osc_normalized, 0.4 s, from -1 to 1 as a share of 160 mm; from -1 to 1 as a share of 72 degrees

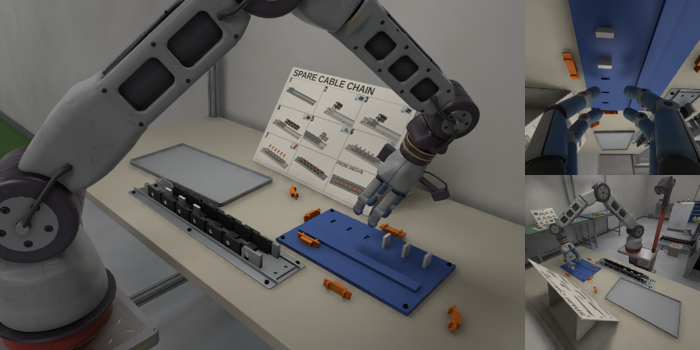R 842 -203 924, -3 40 -91, -100 -9 0, 32, tips 18 -24 147, 18 24 147, -18 24 146, -18 -24 147. Base. Camera 154 -574 1341, 64 64 -42, 71 -70 3

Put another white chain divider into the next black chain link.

[0.061, -0.089, -0.124, 0.013, 0.006, -0.047, 0.49, 0.000, 0.000, 0.000, 0.000, 0.000, 0.000, 0.000, 0.000, 0.000, 0.000, 0.000, 0.000, 0.000, 0.000, 0.000]
